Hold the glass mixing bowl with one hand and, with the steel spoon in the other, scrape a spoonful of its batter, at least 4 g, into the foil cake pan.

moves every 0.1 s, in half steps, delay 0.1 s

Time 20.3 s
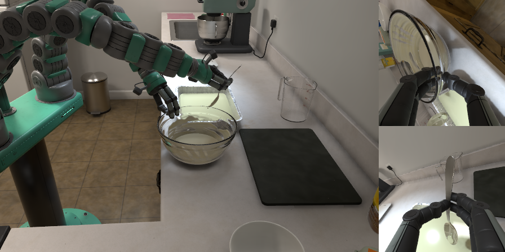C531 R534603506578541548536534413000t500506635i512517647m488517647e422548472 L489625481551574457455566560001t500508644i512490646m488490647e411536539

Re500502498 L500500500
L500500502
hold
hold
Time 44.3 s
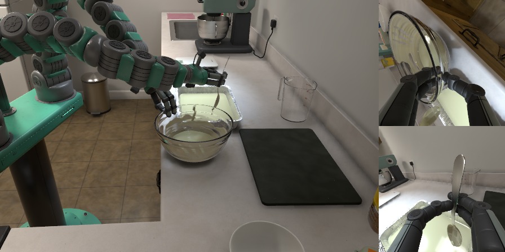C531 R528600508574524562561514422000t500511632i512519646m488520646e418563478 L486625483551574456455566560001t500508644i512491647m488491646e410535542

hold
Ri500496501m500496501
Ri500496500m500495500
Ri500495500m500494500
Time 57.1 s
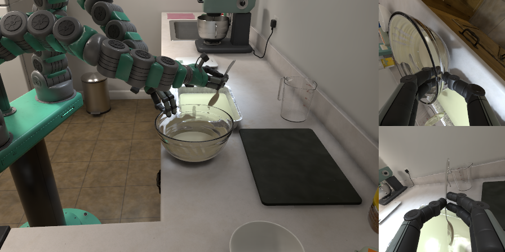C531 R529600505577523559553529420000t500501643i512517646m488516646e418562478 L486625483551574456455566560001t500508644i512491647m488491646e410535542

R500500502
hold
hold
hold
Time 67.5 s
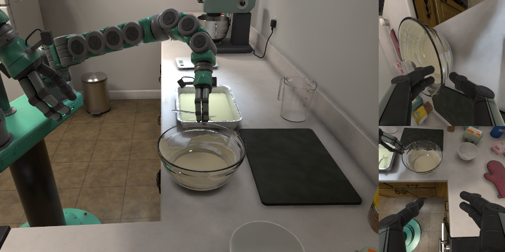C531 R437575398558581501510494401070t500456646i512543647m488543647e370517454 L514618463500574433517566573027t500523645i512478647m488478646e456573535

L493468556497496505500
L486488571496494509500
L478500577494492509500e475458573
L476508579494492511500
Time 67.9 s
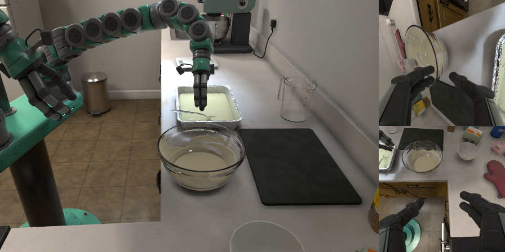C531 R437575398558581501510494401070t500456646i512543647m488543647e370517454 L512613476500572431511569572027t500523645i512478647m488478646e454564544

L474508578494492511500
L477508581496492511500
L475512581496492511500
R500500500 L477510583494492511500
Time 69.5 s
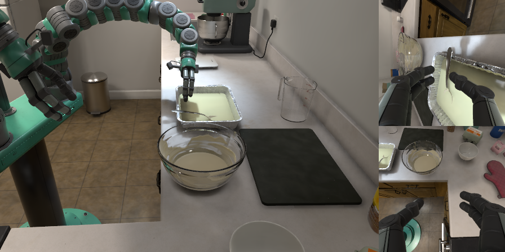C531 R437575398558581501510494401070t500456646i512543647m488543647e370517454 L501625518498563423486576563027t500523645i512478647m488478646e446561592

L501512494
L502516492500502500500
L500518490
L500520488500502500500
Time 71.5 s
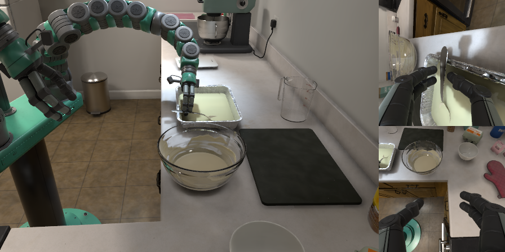C531 R437575398558581501510494401070t500456646i512543647m488543647e370517454 L501637510496564423487576564017t500518645i512484647m488483646e449568584

Lt500495500
Lt500495500i500504500m500505500
Lt500495500i500505500m500505500
Lt500495500i500505500m500505500
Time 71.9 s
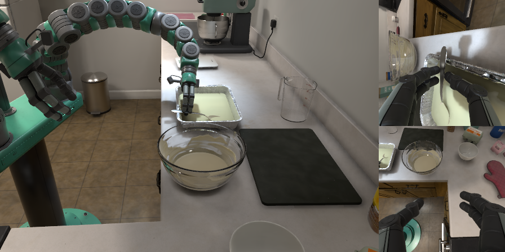C531 R437575398558581501510494401070t500456646i512543647m488543647e370517454 L501637510496564423487576564006t500512645i512489647m488488647e449568584

Lt500495500i500501500m500505500
Lt500499499i500503499m500501499
Lt500495497i500506497m500504497
Lt500492495i500509496m500507496
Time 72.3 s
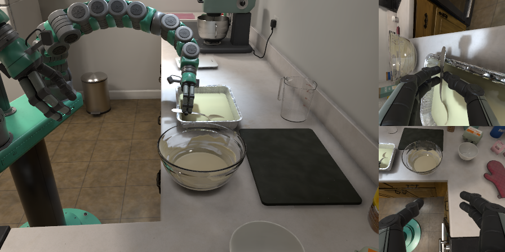C531 R437575398558581501510494401070t500456646i512543647m488543647e370517454 L501637510496564423487576564002t500510646i512490647m488490647e449568584

Lt500490496i500510496m500508497
Lt500492496
Lt500493497
Lm500508497
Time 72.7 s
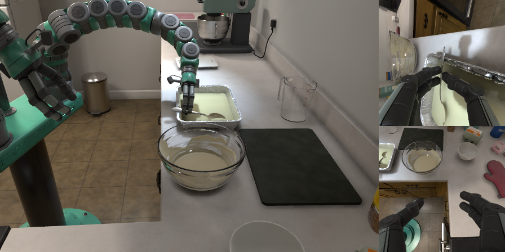C531 R437575398558581501510494401070t500456646i512543647m488543647e370517454 L501637510496564423487576563000t500507644i512491646m488491646e449568584

hold
hold
hold
hold
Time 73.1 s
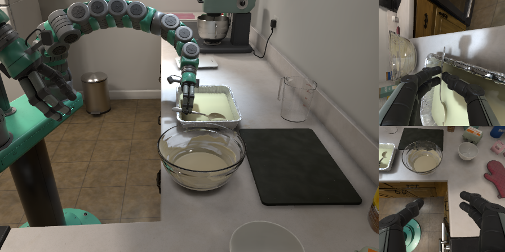C531 R437575398558581501510494401070t500456646i512543647m488543647e370517454 L501637510496564423487576563000t500507644i512492646m488491646e449568584

hold
L498490500
L500476500
L503464496501496504500
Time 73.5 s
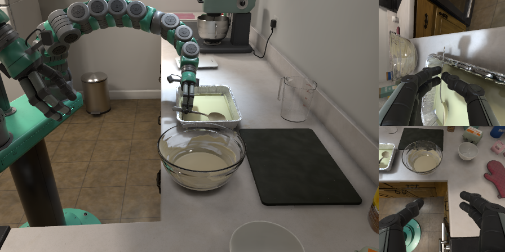C531 R437575398558581501510494401070t500456646i512543647m488543647e370517454 L501636510496564423487576564000t500508644i512492646m488492646e449567584

L507458495500492510500
L510458492501486516500
L514462491502482521500
L517464489501478525500
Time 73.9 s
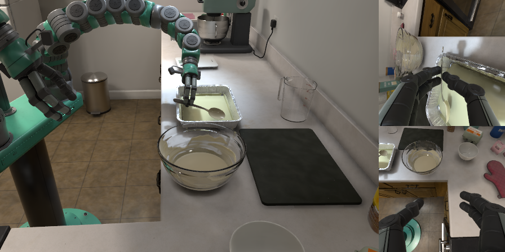C531 R437575398558581501510494401070t500456646i512543647m488543647e370517454 L502627509496564423476574563000t500508644i512492646m488493646e449563583

L519462487500476529500
L519460487500474531500
L521458486501472533500
L521460486501472533500
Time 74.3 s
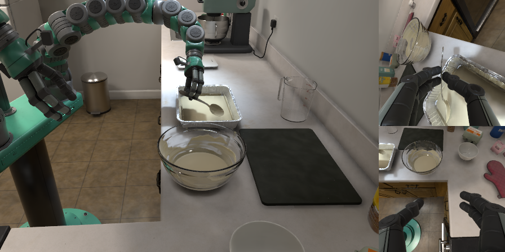C531 R437575398558581501510494401070t500456646i512543647m488543647e370517454 L507619506496564423450565557000t500508644i512492646m488493646e450560578

L521466486501472535500
L523470488501472535500
L521474486501472533500
L519474487500472531500
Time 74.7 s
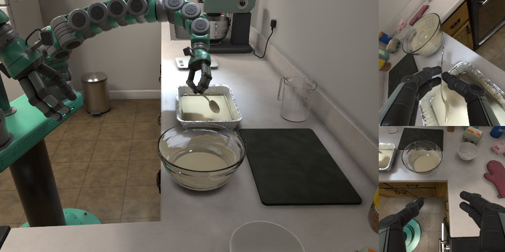C531 R437575398558581501510494401070t500456646i512543647m488543647e370517454 L511612503495564423425548545000t500508644i512492646m488492646e453560573

L518480489500474531500
L518486489500476529500
L518484489502476529500
L517484489501476527500
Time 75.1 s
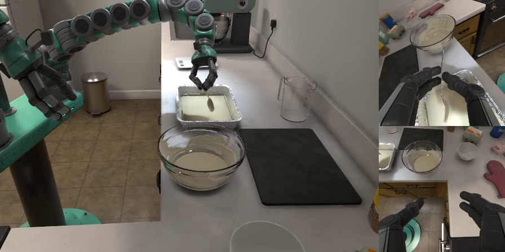C531 R437575398558581501510494401070t500456646i512543647m488543647e370517454 L515608501496564423409529529000t500508644i512492646m488492646e456561569

L516486491501478525500
L516486491501480525500e517502497
L516486493501480525500e520494504
L514486493500480522500
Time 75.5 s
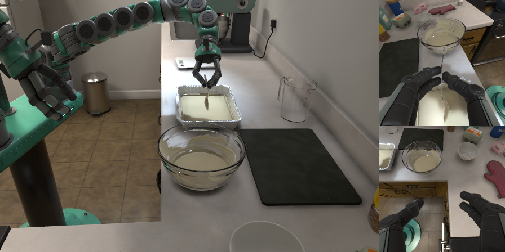C531 R437575398558581501510494401070t500456646i512543647m488543647e370517454 L519605499496564423402510514000t500508644i512492646m488492646e460563566

L514486493500482520500
L509492496500490512500
hold
hold
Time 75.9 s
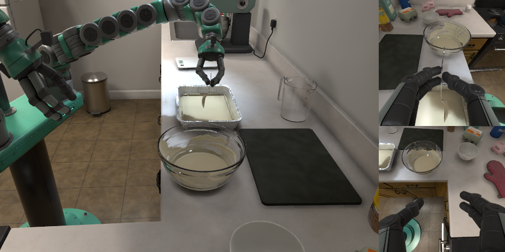C531 R437575398558581501510494401070t500456646i512543647m488543647e370517454 L521602498496564423400499504000t500508644i512492646m488492646e463564566

L500500500500500500500
hold
hold
hold
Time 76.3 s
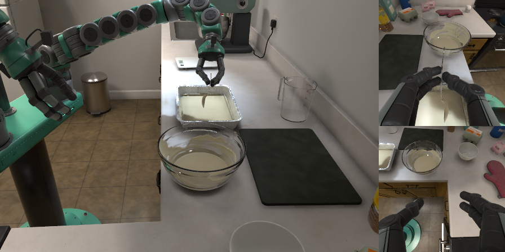C531 R437575398558581501510494401070t500456646i512543647m488543647e370517454 L521602498496564423400499504000t500508644i512492646m488492646e463564566

hold
hold
hold
hold
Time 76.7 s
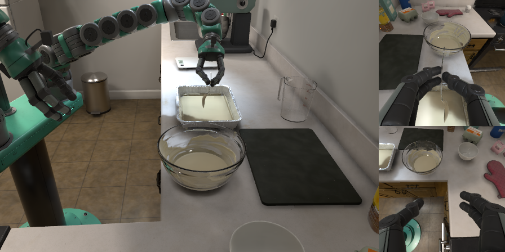C531 R437575398558581501510494401070t500456646i512543647m488543647e370517454 L521602498496564423400499504000t500508644i512492646m488492646e463564566

hold
hold
hold
hold
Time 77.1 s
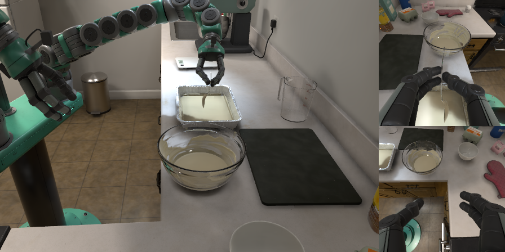C531 R437575398558581501510494401070t500456646i512543647m488543647e370517454 L521602498496564423400499504000t500508644i512492646m488492646e463564566

hold
hold
Lt500494497
hold
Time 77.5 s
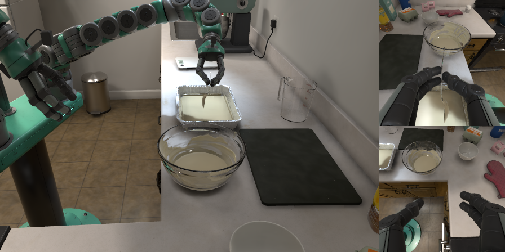C531 R437575398558581501510494401070t500456646i512543647m488543647e370517454 L521602498496564423400499504000t500508644i512492646m488492646e463564566

hold
hold
hold
hold
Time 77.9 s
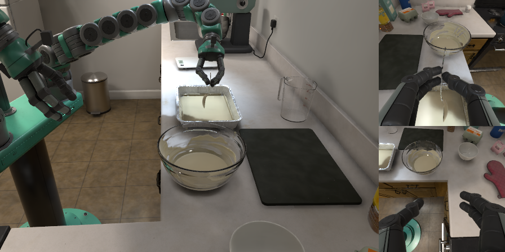C531 R437575398558581501510494401070t500456646i512543647m488543647e370517454 L521602498496564423400499504000t500508644i512493646m488492646e463564566

hold
hold
L493496496504502493500
L487492491505504485500
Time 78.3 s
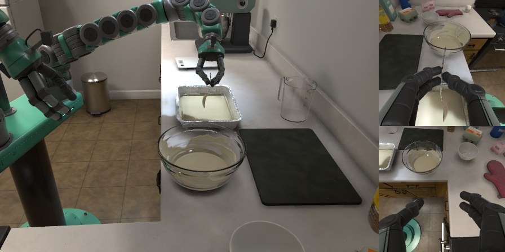C531 R437575398558581501510494401070t500456646i512543647m488543647e370517454 L521603498496564423400499504000t500508644i512493646m488492646e463564566

L484486489506506481500
L484484489506508479500
L478486485507510475500
L477482483508510471500
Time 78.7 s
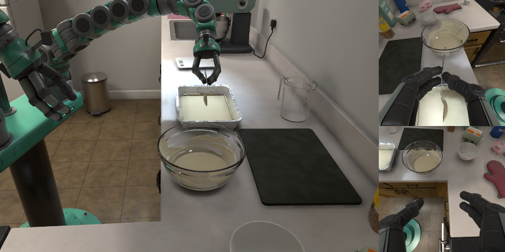C531 R437575398558582501510494401070t500456646i512543647m488543647e370517454 L517600496502567426401513510000t500508644i512493646m488492646e457555565

L471478480509510467500
L470478476510512463500
L466480465512512460500
L466478448513514458500
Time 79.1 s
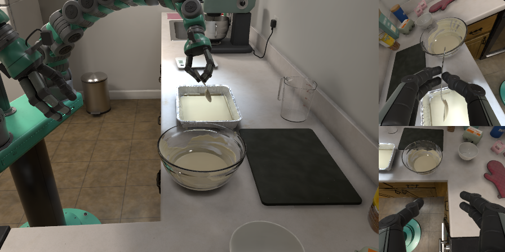C531 R437575398558582501510494401070t500456646i512543647m488543647e370517454 L512596491513570430409537519000t500509644i512493646m488493646e446543565

L468484424512512462500
L470488404508510469500
L475496391507508477500
L480502388506506483500
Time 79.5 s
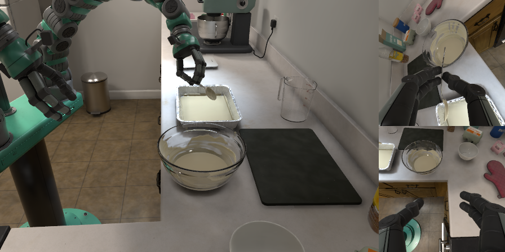C531 R437575398558582501510494401070t500456646i512543647m488543647e370517454 L505593474525570433423556530000t500509644i512493646m488493646e435535555

L484502387503504484500
L483502384503504484500
L483502384503504486500
L483506384503504486500
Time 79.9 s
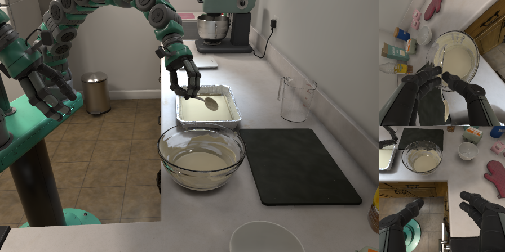C531 R437575398558582501510494401070t500456646i512543647m488543647e370517454 L501593446531569435432564536000t500509644i512493646m488493646e431539531

L486520389502506490500
L491534394501506496500
L499562414501506506500
L501572433500506512500
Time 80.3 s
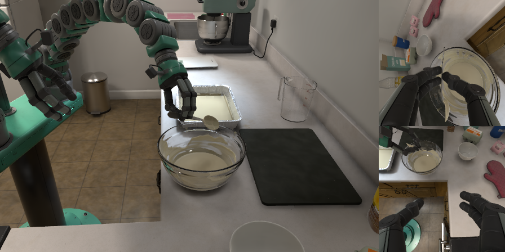C531 R437575398558581501510494401070t500456646i512543647m488543647e370517454 L499599426531570435436565540000t500509644i512493646m488493646e431548517

L507574456498506512500
L504570470500504510500
L503556484499502506500
L500556492
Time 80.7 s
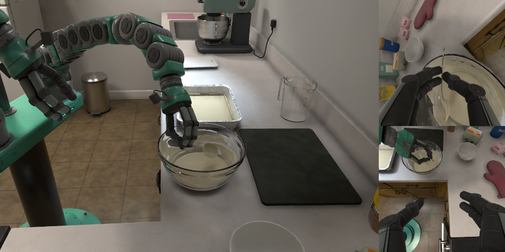C531 R437575398558581501510494401070t500456646i512543647m488543647e370517454 L500614418522572435432560543000t500509644i512493646m488493646e438564508

L500544500
L500534502
L500524502
L500518502
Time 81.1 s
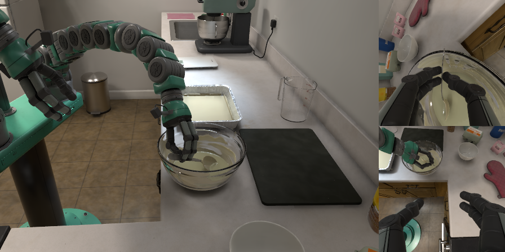C531 R437575398558581501510494401070t500456646i512543647m488543647e370517454 L500623417522572434432560542000t500509644i512493646m488493646e439567507

L500512502
L500508500
hold
hold
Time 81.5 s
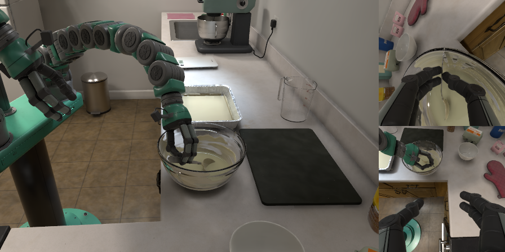C531 R437575398558581501510494401070t500456646i512543647m488543647e370517454 L500625417522572434432560542000t500508644i512493646m488493646e439568507

Lt500495498i500506497m500505497
Lt500498499i500502499m500502499
Lt500501500i500499500m500499500
Lt500502500i500499500m500499500
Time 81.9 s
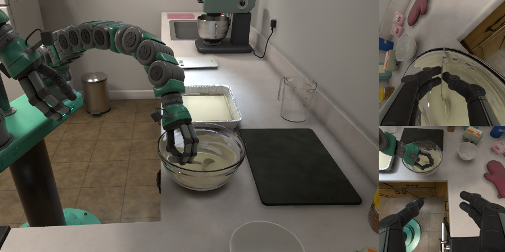C531 R437575398558581501510494401070t500456646i512543647m488543647e370517454 L500625417522572434432560542000t500509644i512492646m488492646e439568507

Lt500502500i500498500m500498500
Lt500502500i500498500m500498500
Lt500506500i500493500m500494500
Lt500510501i500490500m500490501
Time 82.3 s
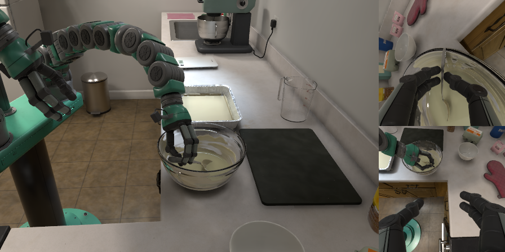C531 R437575398558581501510494401070t500456646i512543647m488543647e370517454 L500625417522572434432560542005t500512644i512490646m488490646e439568507

hold
hold
Lm500497500
hold
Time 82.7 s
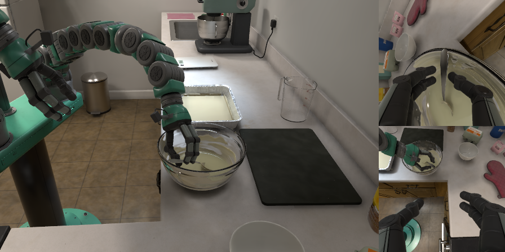C531 R437575398558581501510494401070t500456646i512543647m488543647e370517454 L500625417522572434432560542023t500521645i512481646m488481647e439568507

hold
hold
hold
hold
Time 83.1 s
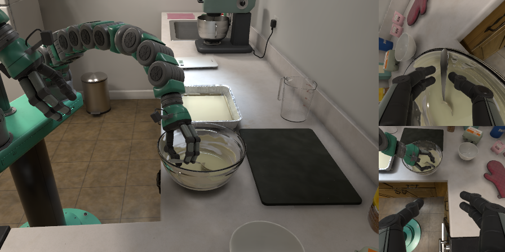C531 R437575398558581501510494401070t500456646i512543647m488543647e370517454 L500625417522572434432560542024t500521645i512480646m488480647e439568507

hold
hold
L500500502
L497492505
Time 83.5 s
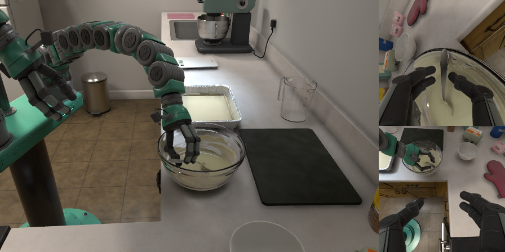C531 R437575398558581501510494401070t500456646i512543647m488543647e370517454 L500625417522572434432560542024t500521645i512480646m488480647e439568507

L496484511
L494476517
L494468521
L493454523
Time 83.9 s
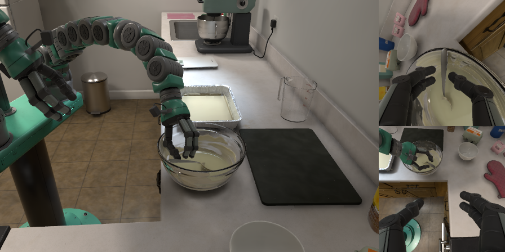C531 R437575398558581501510494401070t500456646i512543647m488543647e370517454 L499622420522572434432560542024t500521645i512480646m488480647e438565509

L491440527
L486428538
L481424551
L477430565
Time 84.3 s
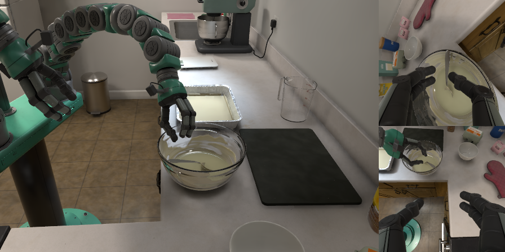C531 R437575398558581501510494401070t500456646i512543647m488543647e370517454 L496609427522572434432560542024t500521645i512480646m488480647e435555515

L473440572
L472454576
L472460576
L470464576
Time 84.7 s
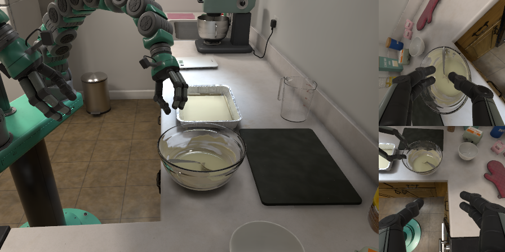C531 R437575398558582501510494401070t500456646i512543647m488543647e370517454 L491597443522571434432560542024t500521645i512480646m488480647e428540528

L471466572
L472464570
L474466568
L476466567
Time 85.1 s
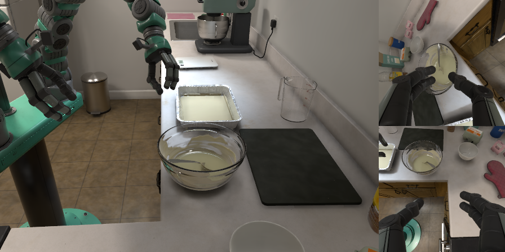C531 R437575398558582501510494401070t500456646i512543647m488543647e370517454 L484589458522571434432560542024t500521645i512480646m488480647e422529542

L477468563
L476468560
L476472560
L480472559
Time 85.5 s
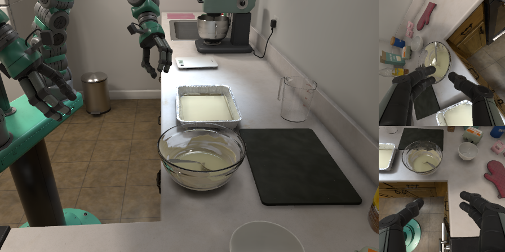C531 R437575398558581501510494401070t500456646i512543647m488543647e370517454 L479582471522572434432560542024t500521645i512480646m488480647e415522555

L480468557
L479472553
L480478549
L488484530
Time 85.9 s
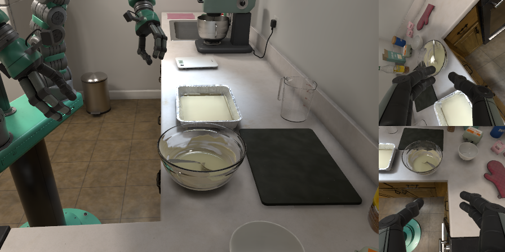C531 R437575398558581501510494401070t500456646i512543647m488543647e370517454 L475576483522572434432560542024t500521645i512480646m488480647e410517565

hold
L502500500
hold
hold
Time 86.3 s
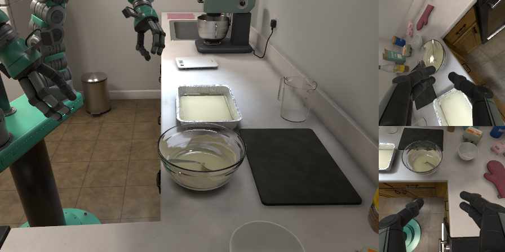C531 R437575398558581501510494401070t500456646i512543647m488543647e370517454 L474575486522572434432560542024t500521645i512480646m488480647e408516569

hold
hold
hold
hold
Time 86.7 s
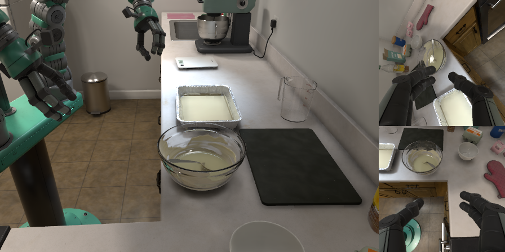C531 R437575398558581501510494401070t500456646i512543647m488543647e370517454 L474575486522572434432560542024t500521645i512480646m488480647e408516569

hold
hold
hold
hold
